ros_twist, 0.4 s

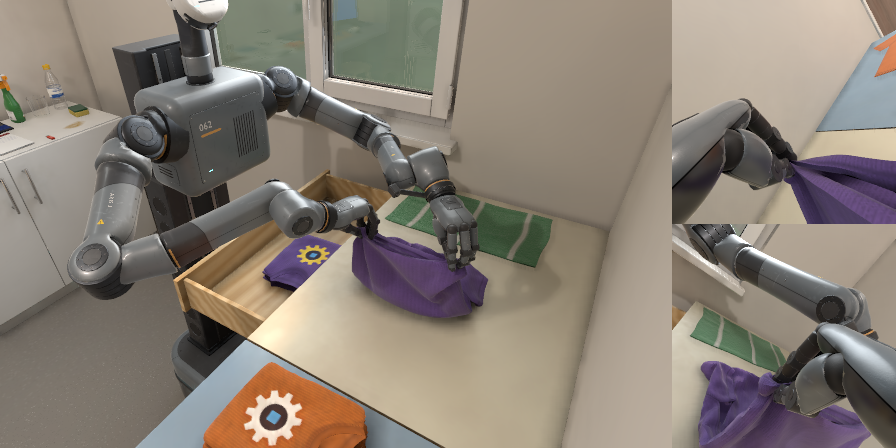R 501 35 327, 12 45 -89, 26 85 46, 0, tips 14 38 123, 24 50 125, 6 52 125, -13 47 121. L 721 41 334, 35 -25 -90, -73 53 -43, 0, tips 15 -40 124, 24 -51 125, 6 -50 124, -13 -47 121. Base. Camera 957 -645 911, -51 65 -57, 80 61 -2

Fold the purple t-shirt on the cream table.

right_twist: {linear: {x: 0.004, y: -0.070, z: -0.069}, angular: {x: -0.03, y: 0.01, z: 0.00}}
right_gripper: {position: 0.000}
right_thumb: {thumb_x: 0.000, thumb_y: 0.000, thumb_z: 0.000}
right_index: {index_x: 0.000, index_y: 0.000, index_z: 0.000}
right_middle: {middle_x: 0.000, middle_y: 0.000, middle_z: 0.000}
right_ring: {ring_x: 0.000, ring_y: 0.000, ring_z: 0.000}
left_twist: {linear: {x: 0.006, y: -0.076, z: -0.072}, angular: {x: 0.01, y: 0.00, z: 0.11}}
left_gripper: {position: 0.000}
left_thumb: {thumb_x: 0.000, thumb_y: 0.000, thumb_z: 0.000}
left_index: {index_x: 0.000, index_y: 0.000, index_z: 0.000}
left_middle: {middle_x: 0.000, middle_y: 0.000, middle_z: 0.000}
left_ring: {ring_x: 0.000, ring_y: 0.000, ring_z: 0.000}
cmd_vel: {linear: {x: 0.000, y: 0.000}, angular: {z: 0.000}}
